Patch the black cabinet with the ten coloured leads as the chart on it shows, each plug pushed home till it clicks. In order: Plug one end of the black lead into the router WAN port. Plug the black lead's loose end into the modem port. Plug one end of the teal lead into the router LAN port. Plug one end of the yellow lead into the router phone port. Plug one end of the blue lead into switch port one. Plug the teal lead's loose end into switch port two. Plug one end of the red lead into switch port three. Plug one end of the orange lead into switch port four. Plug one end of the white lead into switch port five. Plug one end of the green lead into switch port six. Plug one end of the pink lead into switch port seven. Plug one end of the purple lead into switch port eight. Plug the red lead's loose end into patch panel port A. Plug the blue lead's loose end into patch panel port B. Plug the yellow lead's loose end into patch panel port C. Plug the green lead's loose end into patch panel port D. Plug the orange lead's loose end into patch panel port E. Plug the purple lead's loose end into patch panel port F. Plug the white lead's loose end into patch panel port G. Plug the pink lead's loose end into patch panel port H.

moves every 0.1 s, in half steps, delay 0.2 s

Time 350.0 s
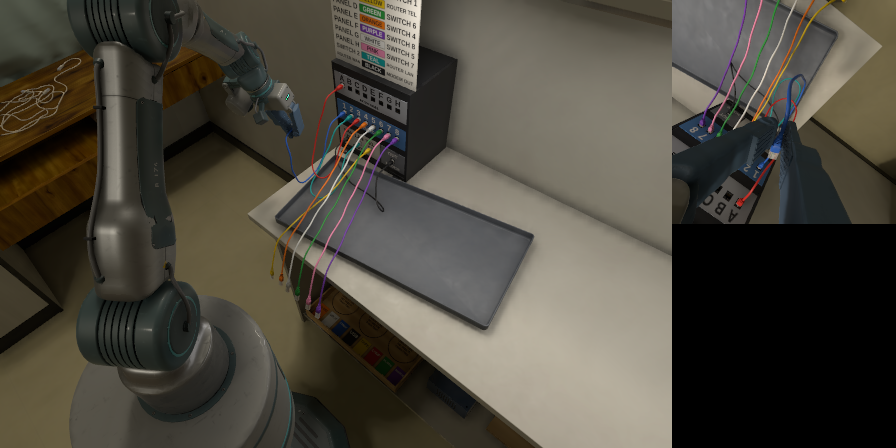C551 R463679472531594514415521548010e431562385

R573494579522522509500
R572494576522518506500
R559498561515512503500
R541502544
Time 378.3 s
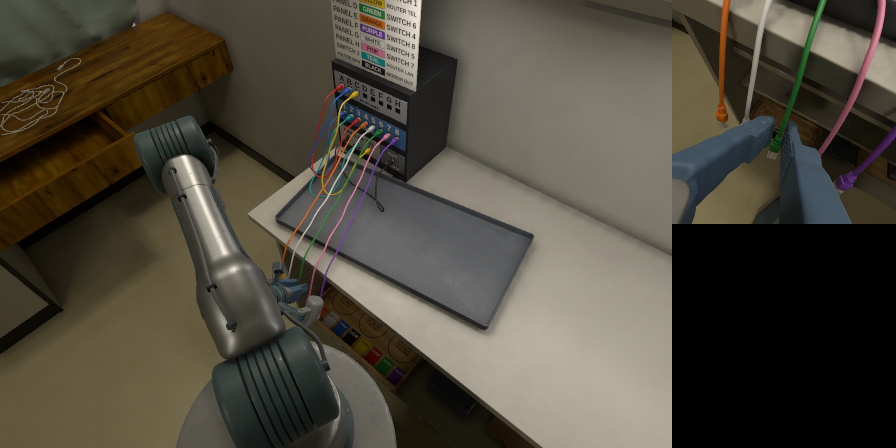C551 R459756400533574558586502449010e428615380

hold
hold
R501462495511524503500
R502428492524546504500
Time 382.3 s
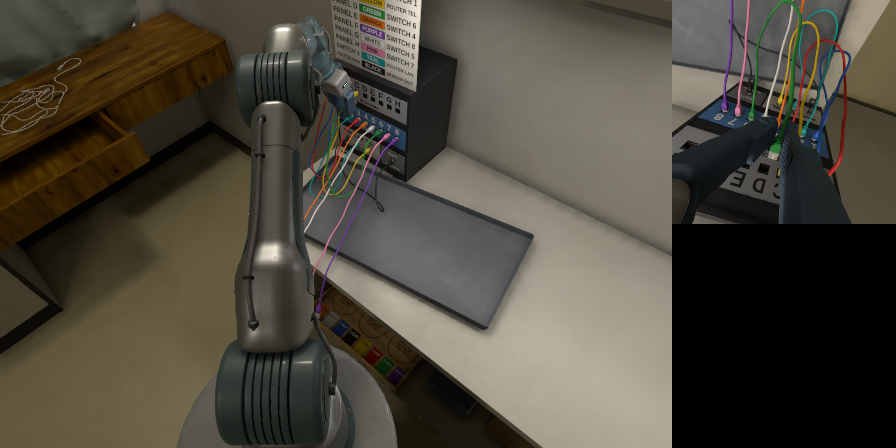C551 R495680488529593523428505569010e474590382

hold
hold
hold
hold
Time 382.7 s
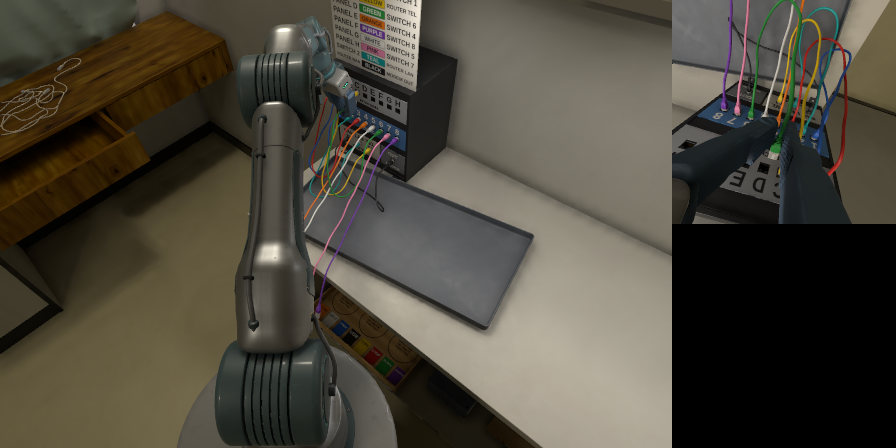C551 R496680489528593523428505569010e474591382

hold
hold
hold
R500496494
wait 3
R506496497500502503500
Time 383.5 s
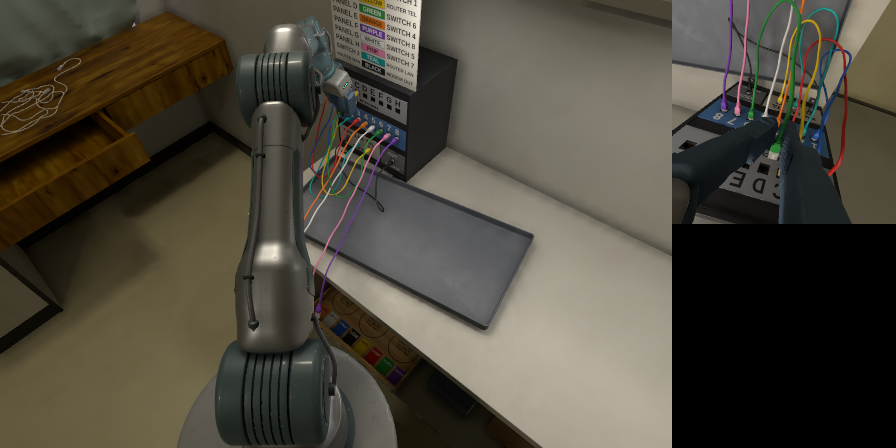C551 R496680488528593523428505569010e474590382

R510496496501504504500
hold
R502496496501502501500
R500494497501500501500
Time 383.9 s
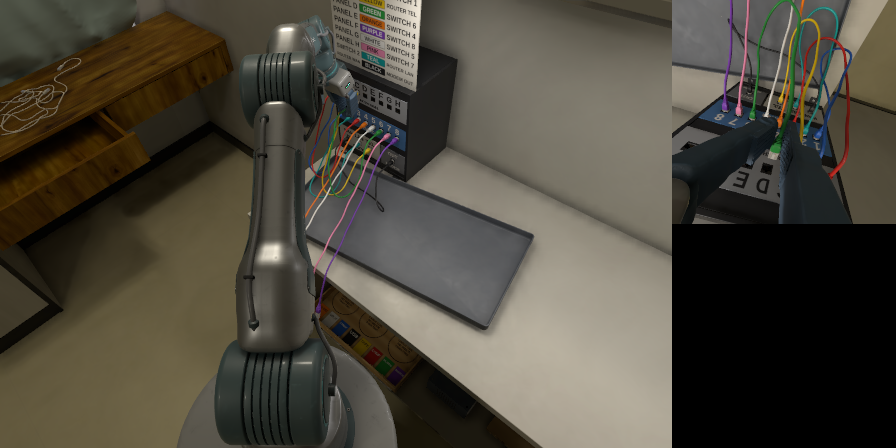C551 R497680488527594523429503570010e475590382

hold
hold
hold
R510496507
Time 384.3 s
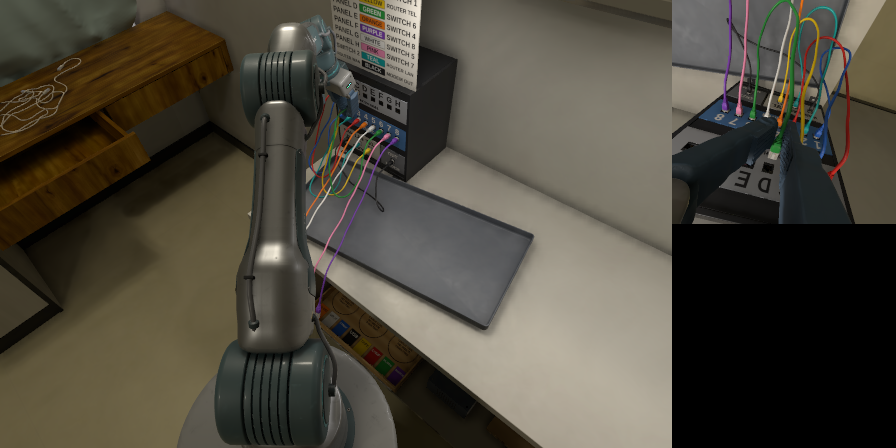C551 R497680488526594523429502570010e476590381

R518496519
R521498519
R515498513
R510494507
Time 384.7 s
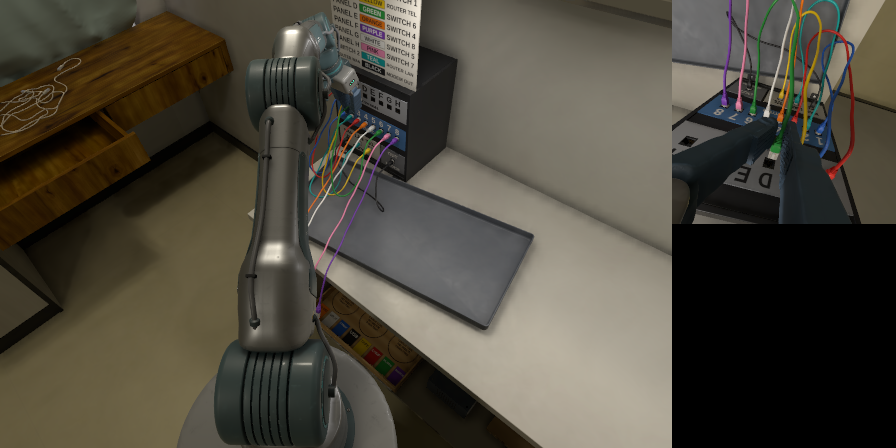C551 R499680491526594523429503570010e477593383

R506496503
R507496502
R508496503
R507496504
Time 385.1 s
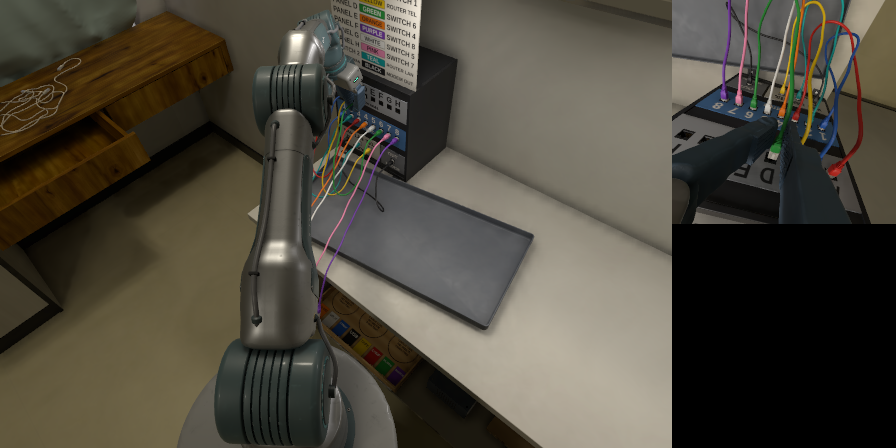C551 R501680493526594523429502570010e478597385

R506498503
hold
hold
R506498503
